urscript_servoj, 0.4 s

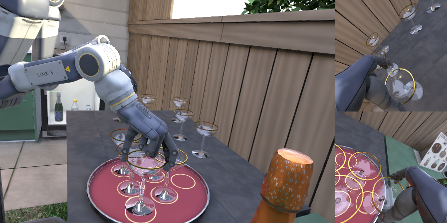R joints 40 -20 0 128 7 -72 -12, 309 -354 875, 0 0 -100, 88 -48 0, 86, tips 14 -3 124, 24 100 126, 6 95 126, -10 42 56, -22 42 51. L joints 32 1 0 112 26 -87 -42, 401 306 874, 0 0 -100, -97 25 0, 96, tips 15 12 123, 24 -105 124, 7 -106 126, -10 -40 66, -22 -39 60. Torso joints 625. Base. Camera 137 -791 1141, 41 86 -30, 91 -39 13
servoj([0.7046, -0.3472, -0.0014, 2.2347, 0.1289, -1.2502, -0.2019]) # right
rq_move(27) # right
set_thumb([0.014, -0.003, 0.124]) # right
set_index([0.024, 0.100, 0.126]) # right
set_middle([0.006, 0.095, 0.126]) # right
set_ring([-0.010, 0.042, 0.056]) # right
set_little([-0.022, 0.042, 0.051]) # right
servoj([0.5660, 0.0260, 0.0064, 1.9521, 0.4562, -1.5146, -0.7393]) # left
rq_move(0) # left
set_thumb([0.015, 0.012, 0.123]) # left
set_index([0.024, -0.105, 0.124]) # left
set_middle([0.007, -0.106, 0.126]) # left
set_ring([-0.010, -0.040, 0.066]) # left
set_little([-0.022, -0.039, 0.060]) # left
set_torso([0.625])
set_base([0.000, 0.000, 0.0000])

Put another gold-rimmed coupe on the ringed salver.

servoj([0.7098, -0.3816, 0.0131, 2.1897, 0.1805, -1.1703, -0.2232]) # right
rq_move(66) # right
set_thumb([0.015, 0.012, 0.126]) # right
set_index([0.023, 0.096, 0.127]) # right
set_middle([0.006, 0.087, 0.125]) # right
set_ring([-0.011, 0.042, 0.056]) # right
set_little([-0.021, 0.041, 0.052]) # right
rq_move(2) # left
set_middle([0.007, -0.107, 0.126]) # left
set_little([-0.021, -0.039, 0.059]) # left
